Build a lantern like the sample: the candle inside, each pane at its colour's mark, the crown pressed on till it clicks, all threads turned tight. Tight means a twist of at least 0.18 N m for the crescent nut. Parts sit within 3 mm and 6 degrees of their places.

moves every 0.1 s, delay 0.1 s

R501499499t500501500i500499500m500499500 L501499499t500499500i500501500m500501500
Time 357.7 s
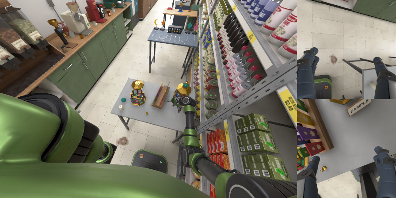C557 R557705362498598519578513439126t500425646i512574647m488574647e561654255 L346696321470587538532471590126t500575645i512426647m488426647e440657260

Rt500509500i500491500m500491500 L506501502501501501500t500491500i500509500m500509500
Rt500512500i500488500m500488500 L514503507501503503500t500488500i500512500m500512500
Rt500511500i500489500m500489500 L529509517503507506500t500489500i500511500m500511500
Rt500510499i500490499m500490499 L545514527504511510500t500489500i500511500m500511500
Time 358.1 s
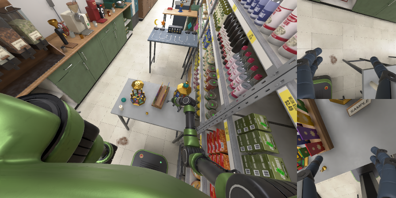C557 R557705362498598519578513439108t500436646i512562647m488562647e561654255 L349697323469586540535471589109t500564646i512438647m488438647e443657259

Rt500511500i500489500m500489500 L559519536505514511500t500489500i500511500m500511500
Rt500511500i500489500m500489500 L567521541505515511500t500489500i500511500m500511500
Rt500512500i500488500m500488500 L570523544504516508500t500489500i500511500m500511500
Rt500511500i500489500m500489500 L570523544501517505500t500495500i500504500m500504500
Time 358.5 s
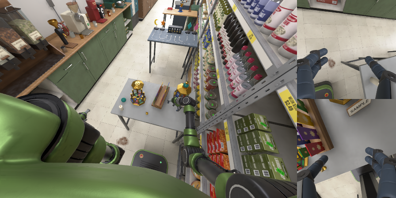C557 R557705362498598519578513439082t500449646i512549647m488549647e561654255 L367703336466581548551473581083t500551646i512450647m488450647e454658255

Rt500511500i500489500m500489500 L570523545497517501500t500477498i500517499m500517499
Rt500511500i500488500m500488500 L570523546493518497500t500497500i500502500m500502500
Rt500512500i500488500m500488500 L570523547487518494500t500478496i500518498m500518498
Rt500512500i500488500m500488500 L570522548482518492500t500508500i500495500m500495500
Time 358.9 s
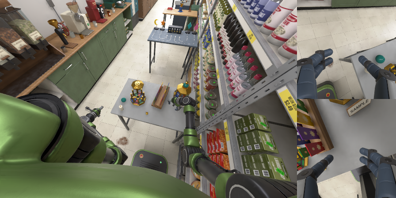C557 R557705362498598519578513439055t500463646i512535647m488535647e561654255 L389711350476584549565477572060t500538645i512460647m488460647e455657253

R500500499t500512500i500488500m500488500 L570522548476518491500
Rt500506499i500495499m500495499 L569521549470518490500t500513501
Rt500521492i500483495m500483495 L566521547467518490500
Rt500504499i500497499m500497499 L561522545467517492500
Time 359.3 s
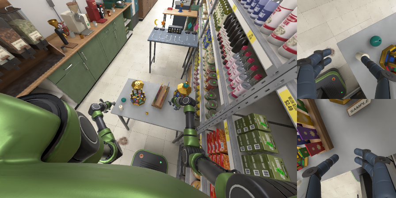C557 R557705362498598519578513439030t500477644i512524646m488524646e561654255 L410718365492596526577489563072t500545645i512456647m488456647e445657266

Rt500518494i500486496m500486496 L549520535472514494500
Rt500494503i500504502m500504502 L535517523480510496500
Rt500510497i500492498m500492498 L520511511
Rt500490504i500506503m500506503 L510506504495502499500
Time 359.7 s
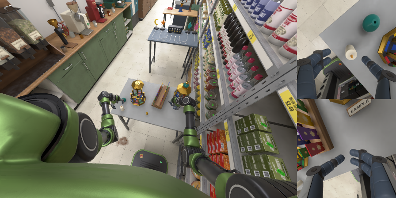C557 R557706362498598518578513439016t500484643i512517645m488517645e561654254 L423725374499600502584500555073t500546645i512455647m488455647e440653283

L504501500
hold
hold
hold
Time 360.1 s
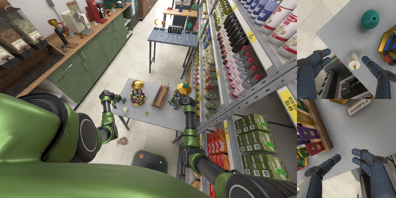C557 R557705362498598519578513439027t500477645i512521647m488521647e561654255 L424725374500600500584500554073t500546645i512455647m488455647e440652285

L508498496
L517496492
L529495485500501500500
L536495482
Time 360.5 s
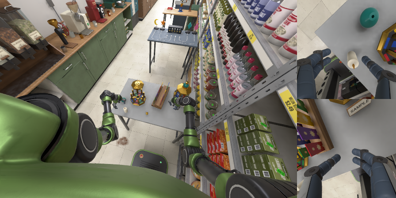C557 R557705362498598518578513439027t500477645i512521647m488521647e561654254 L428725373500600500584500554073t500546645i512455647m488455647e442653282

L532499484
L523502488
L512504493
hold
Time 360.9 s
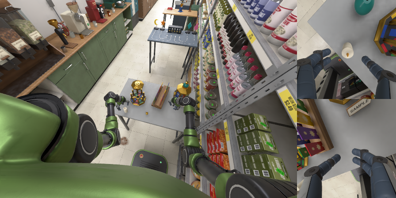C557 R556705362498598519578513439027t500477645i512521647m488521647e560654255 L436725369500600500584500554073t500546645i512455647m488455647e444655277

hold
hold
hold
hold
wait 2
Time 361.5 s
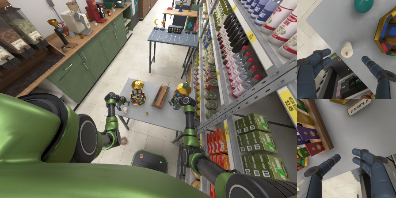C557 R556705362498598519578513439027t500477645i512521647m488521647e561654255 L436725369500600500584500554073t500546645i512455647m488455647e445655277

L501498498
hold
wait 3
L501506499t500491500i500508500m500508500
L501513500t500488500i500512500m500512500
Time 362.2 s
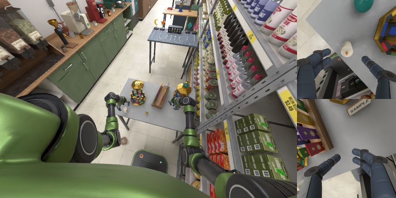C557 R556705362498598519578513439027t500477645i512521647m488521647e561654255 L436725369500600500584500554073t500545645i512455647m488455647e445655277

L501522500t500499500i500501500m500501500
L501527500t500487498i500510499m500510499
L501526500t500496500i500504500m500504500
L501521500t500485497i500512498m500512498
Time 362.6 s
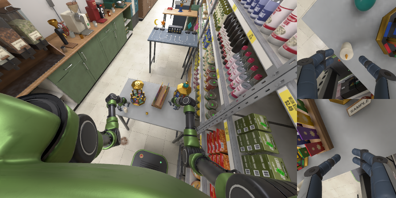C557 R557705362498598519578513439027t500477645i512521647m488521647e561654255 L437732369500600500584500554052t500534645i512465646m488465646e444655279

L500512499t500470489i500525493m500525493
L500506499t500503501i500499501m500499501
Lt500512503
L500501498t500515503i500491502m500491502
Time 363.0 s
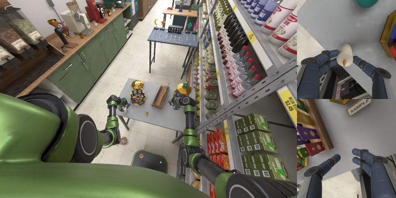C557 R556705362498598519578513439027t500477645i512521647m488521647e561654255 L437736369500600500584500554035t500525644i512473646m488473646e444654280

Lt500507501i500495500m500496500
Lt500502501i500499500
Lt500496500i500505500m500505500
Lt500489500i500510500m500510500
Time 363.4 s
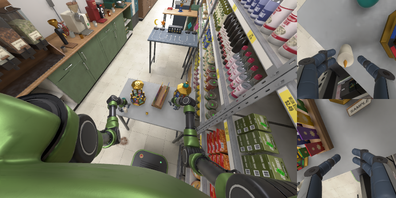C557 R557705362498598519578513439027t500477645i512521647m488521647e561654255 L437736369500600500584500554049t500534646i512468647m488468646e444654280

Lt500488497i500509498m500509498
Lt500497500i500503500m500502500
Lt500495499i500504499m500503499
Lt500479492i500517495m500517495
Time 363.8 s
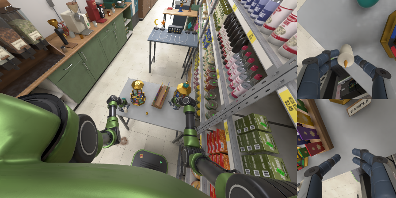C557 R557705362498598519578513439027t500477645i512521647m488521647e561654255 L437736369500600500584500554034t500526645i512475646m488475646e444654280

Lt500463480i500530488m500530488
Lt500461476i500533485m500533485
L501498499t500466481i500531487m500531487
L501493499t500468483
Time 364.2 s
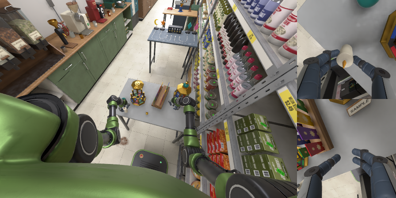C557 R557705362498598519578513439027t500477645i512521647m488521647e561654255 L437736369500600500584500554027t500521643i512476646m488476645e444654280

L504486499501500499500t500468484
L513476501505500498500t500469484i500530487m500530487
L526468503509500497500
L543464506514500496500
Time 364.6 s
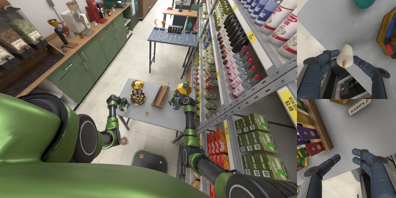C557 R557705362498598518578513439027t500477645i512521647m488521647e561654254 L440731369501600504584497554027t500521643i512476646m488476646e446655276

L556463508518500494500t500470485i500529488m500529488
L566464509520500493500
L570464510521500492500
L572464511519500492500
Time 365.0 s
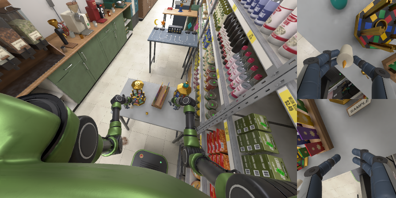C557 R556705362498598519578513439027t500477645i512521647m488521647e561654255 L458720373507597523584482552028t500521643i512476646m488476646e449657266

L572464511518500492500
L572465511516501492500
L572465511514501493500
L571466511512502493500
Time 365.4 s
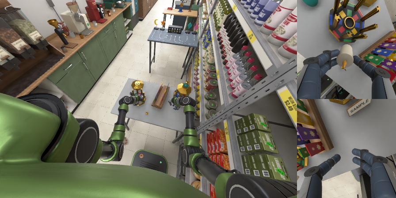C557 R556705362498598519578513439027t500477645i512521647m488521647e561654255 L480709378514591539582467547028t500521643i512476646m488476646e451657261

L567467511510502495500
L555473509508502496500
L542479506506502497500
L525487503t500471486
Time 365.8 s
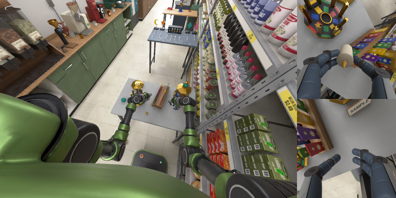C557 R556705362498598519578513439027t500477645i512521647m488521647e560654255 L498701382518586547581460542028t500521643i512476646m488476646e452657264

hold
L504496500
hold
hold
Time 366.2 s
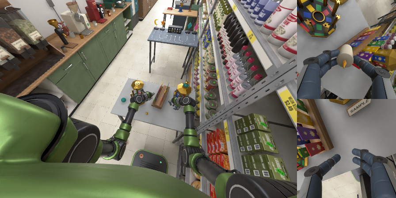C557 R556705362498598519578513439027t500477645i512521647m488521647e561654255 L502699382520585548581458541028t500521643i512476646m488476646e453657265

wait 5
L499500499
hold
hold
hold
hold
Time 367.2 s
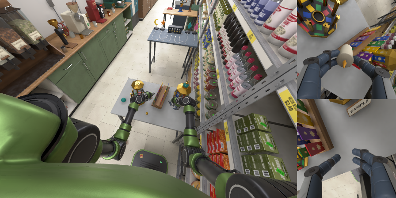C557 R556705362498598519578513439027t500477645i512521647m488521647e560654255 L501699382520585548581458541028t500521643i512476646m488476646e453657265

B500503500
Lt500471487 B501511500
B503523500
L497499500 B505536499
B506547499
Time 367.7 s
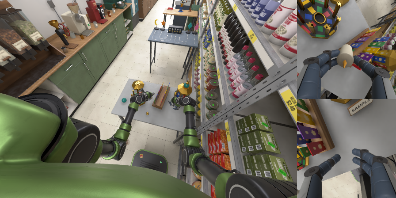C557 R555705363497598519578514439027t500477645i512521647m488521647e556654257 L500699383519585549581459541028t500522643i512477646m488477646e448657267

Lt500472488i500527489m500527489 B507555499
Lt500473488i500526489 B507560500
Lt500474489m500526490 B507563500
Li500525490m500525490 B507563499
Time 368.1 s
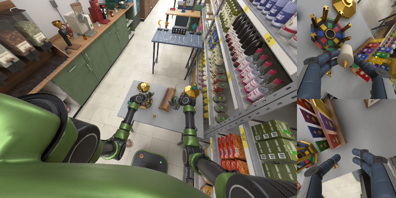C557 R556705362498598518578513439027t500477645i512521647m488521647e558654256 L501699382520585548581458541028t500522643i512477646m488477646e450657265

B507560499
Lt500475490i500524490 B507554499
B506546500
B505536500
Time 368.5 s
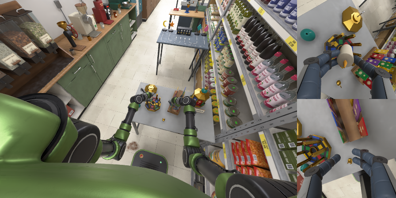C557 R557705362498598518578513439027t500477645i512521647m488521647e560654255 L502699382520585548581458541028t500522644i512477646m488477645e452657265

B503524500
Lt500475490i500523491m500523491 B501511500
hold
Lt500476490
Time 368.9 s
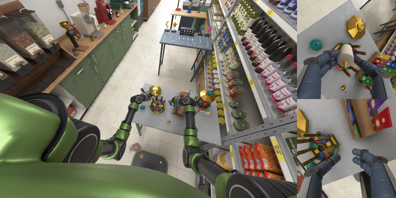C558 R558705361499598518578513439027t500477645i512521647m488521647e563654253 L503699382520585548581458541028t500522644i512477645m488477645e455657263

hold
hold
hold
hold
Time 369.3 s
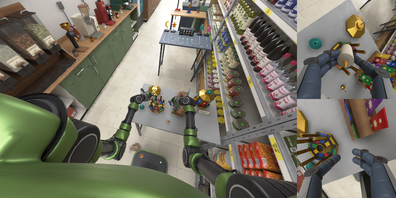C557 R556705362498598519578513439027t500477645i512521647m488521647e559654255 L501699383520585548581458541028t500523644i512477645m488477645e452657265

hold
hold
hold
R501499498
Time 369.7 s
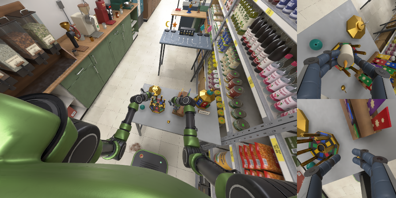C557 R557705362498598519578513439027t500477645i512521647m488521647e561654255 L502699382520585548581458541028t500523644i512477645m488477645e453657264

hold
hold
hold
L506499501496499502500
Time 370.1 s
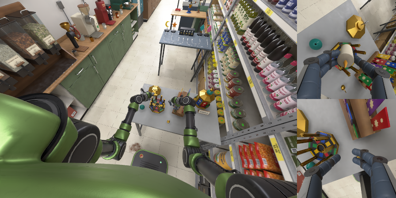C557 R556705362498598519578513439027t500477645i512521647m488521647e560654255 L501699382520585548581458541028t500523644i512477645m488477645e453657265

L516499503490499504500
L533500507480499507500
L546502510471499511500
L553503512467500514500
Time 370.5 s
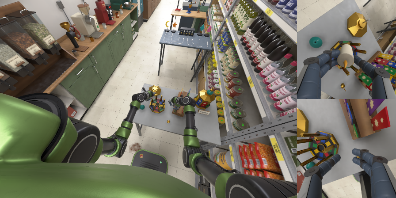C557 R556705362498598519578513439027t500477645i512521647m488521647e561654255 L507699384516591538582467546028t500523644i512477645m488477645e457656275

L552503512467500515500
L541503509474501512500
L527503505482501508500
L514502500
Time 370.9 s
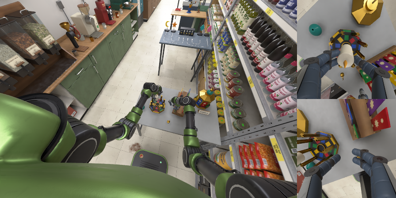C557 R556706362498598518578513439027t500477645i512521647m488521647e560654254 L521702387502600506585495552028t500523644i512477645m488477645e469646296

hold
L502499498498500500500
L500499499
hold
